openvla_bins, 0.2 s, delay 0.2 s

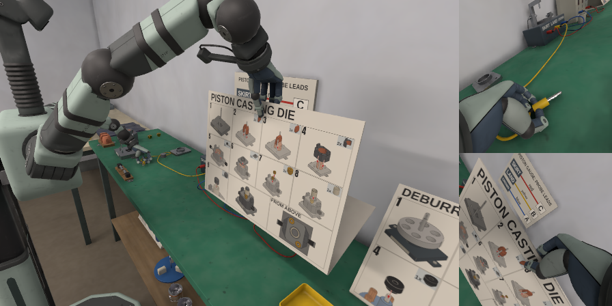R 73 -90 549, 5 91 42, 62 -36 70, 0, tips 13 32 104, 19 43 106, 4 40 103, -9 38 101. L -462 63 1367, 11 99 -9, -97 9 -22, 2, tips 15 -27 89, 16 -48 90, 5 -37 61, -8 -34 54. Base. Camera 570, 0 -93 -38

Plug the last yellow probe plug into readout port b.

128 128 128 128 128 128 0 128 128 128 128 128 128 128 128 128 128 128 128 128 128 128 128 128 128 0 127 133 131 127 124 131 128 128 127 128 128 127 128 128 128
